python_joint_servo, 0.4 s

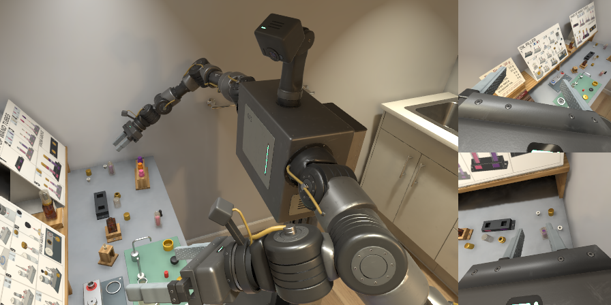R joints 56 83 -95 82 1 11 -96, 543 -630 158, 79 17 -59, 21 -98 -1, 44. L joints 13 84 38 128 -68 15 -94, 453 410 558, 77 -49 -42, -63 -69 -36, 110. Torso joints 851. Base. Camera 464 736 978, -27 -79 -55, -95 30 3
right.servo_j([0.985, 1.442, -1.652, 1.429, 0.024, 0.188, -1.683])
right.gripper.move(0.044)
left.servo_j([0.230, 1.472, 0.656, 2.233, -1.182, 0.257, -1.639])
left.gripper.move(0.110)
torso.move(0.851)
base.move(0.000, 0.000, 0.000)

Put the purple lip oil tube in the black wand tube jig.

right.servo_j([0.895, 1.264, -1.662, 1.151, 0.115, 0.283, -1.664])
left.servo_j([0.231, 1.469, 0.660, 2.233, -1.187, 0.258, -1.640])
